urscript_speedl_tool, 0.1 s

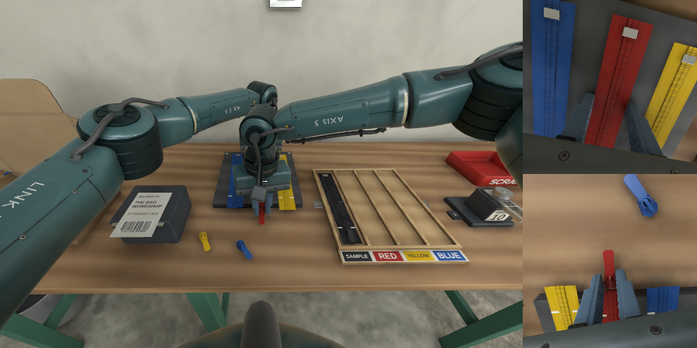R 1 360 314, 1 100 0, -98 1 -18, 16. L -2 362 478, -1 100 0, 100 1 2, 39. Base. Head 0 39. Camera 1193, 0 63 78, 100 0 0

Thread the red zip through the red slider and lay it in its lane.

speedl(in_tool([0.000, 0.000, 0.000, 0.00, 0.00, 0.00]), a=5) # right
rq_move(232) # right
speedl(in_tool([-0.030, -0.003, 0.000, 0.00, 0.00, 0.00]), a=5) # left
rq_move(175) # left
set_base([0.000, 0.000, 0.00])
set_head([0.00, 0.00])
